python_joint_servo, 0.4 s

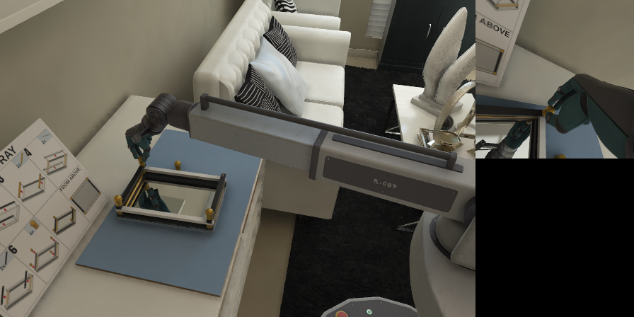R joints 8 87 295 -8 -53 16, 907 -110 95, 0 0 -100, 93 -36 -1, 12, tips 15 33 122, 24 60 122, 6 60 123, -8 29 69, -17 31 61. Torso joints 614. Base. Camera 365 696 839, 22 -75 -63, -96 -29 2
arm.servo_j([0.148, 1.522, 0.295, -0.137, -0.919, 0.277])
arm.gripper.move(0.012)
arm.move_thumb(0.015, 0.033, 0.122)
arm.move_index(0.024, 0.060, 0.122)
arm.move_middle(0.006, 0.060, 0.123)
arm.move_ring(-0.008, 0.029, 0.069)
arm.move_little(-0.017, 0.031, 0.061)
torso.move(0.614)
base.move(0.000, 0.000, 0.000)

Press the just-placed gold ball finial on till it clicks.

arm.servo_j([0.147, 1.526, 0.295, -0.138, -0.923, 0.278])
arm.gripper.move(0.014)
arm.move_thumb(0.015, 0.032, 0.122)
arm.move_index(0.024, 0.062, 0.123)
arm.move_middle(0.006, 0.061, 0.123)
arm.move_ring(-0.008, 0.029, 0.070)
arm.move_little(-0.016, 0.031, 0.062)
